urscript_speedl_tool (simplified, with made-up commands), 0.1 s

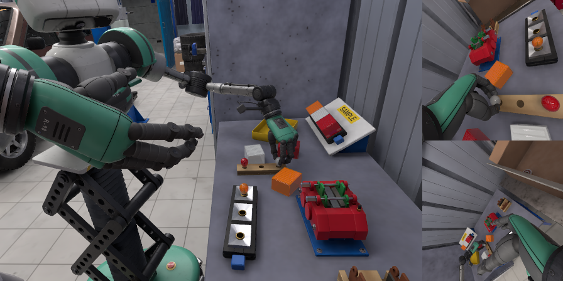R -72 105 316, 47 14 87, 66 60 -45, 96, tips 15 -12 123, 21 106 124, 4 106 125, -13 107 122, -28 104 102. L 188 464 752, 0 100 1, -44 -1 90, 18, tips 15 -31 124, 23 -64 125, 6 -64 125, -10 -41 64, -21 -39 58. Base. Camera 513, -3 45 89, 100 8 0

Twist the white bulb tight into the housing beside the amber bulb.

right: speedl(in_tool([0.000, 0.000, 0.000, 0.00, 0.00, 0.00]), a=5)
right: rq_move(0)
right: set_thumb([0.000, 0.000, 0.000])
right: set_index([0.000, 0.000, 0.000])
right: set_middle([0.000, 0.000, 0.000])
right: set_ring([0.000, 0.000, 0.000])
right: set_little([0.000, 0.000, 0.000])
left: speedl(in_tool([0.002, 0.004, -0.007, 0.00, 0.00, 0.00]), a=5)
left: rq_move(249)
left: set_thumb([0.000, 0.000, 0.000])
left: set_index([0.000, 0.000, 0.000])
left: set_middle([0.000, 0.000, 0.000])
left: set_ring([0.000, 0.000, -0.016])
left: set_little([0.005, -0.005, -0.013])
set_base([0.000, 0.000, 0.00])
